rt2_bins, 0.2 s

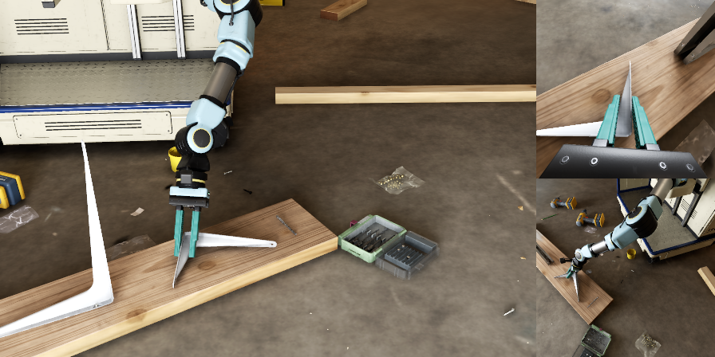R 294 -843 60, -10 -62 -77, -99 15 1, 21. Camera 446 -1980 924, 2 86 -52, 100 -3 -1

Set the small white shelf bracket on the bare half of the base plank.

0 128 127 127 129 128 128 122
